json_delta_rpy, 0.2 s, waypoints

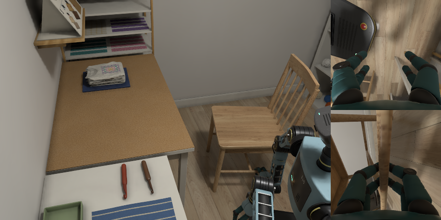R 114 -541 191, 24 -89 -38, -10 37 -92, 0, tips 18 -9 132, 19 0 128, -19 1 127, -19 -8 131. L 297 110 603, 5 1 -100, 91 41 6, 79, tips 19 48 131, 19 -48 131, -19 -47 131, -19 47 131. Base. Camera 521 784 1640, 13 -79 -60, -99 -17 0

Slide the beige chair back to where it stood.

{"right": {"position": {"x": -0.2, "y": 1.2, "z": 0.0}, "rotation": {"roll": 0.1, "pitch": 0.1, "yaw": 0.1}, "grip": 0.37, "thumb": {"thumb_x": 0.0, "thumb_y": -25.1, "thumb_z": 0.4}, "index": {"index_x": 0.0, "index_y": 35.6, "index_z": 2.4}, "middle": {"middle_x": 0.0, "middle_y": 34.7, "middle_z": 3.5}, "ring": {"ring_x": 0.0, "ring_y": -27.1, "ring_z": 0.4}}, "left": {"position": {"x": 0.1, "y": 0.1, "z": -0.2}, "thumb": {"thumb_x": 0.0, "thumb_y": 0.2, "thumb_z": 0.0}, "index": {"index_x": 0.0, "index_y": -0.4, "index_z": 0.0}, "middle": {"middle_x": 0.0, "middle_y": 0.5, "middle_z": -0.1}, "ring": {"ring_x": 0.0, "ring_y": 0.4, "ring_z": 0.0}}, "base": {"forward": 0.1, "left": 0.3, "turn_left": 0.0}}
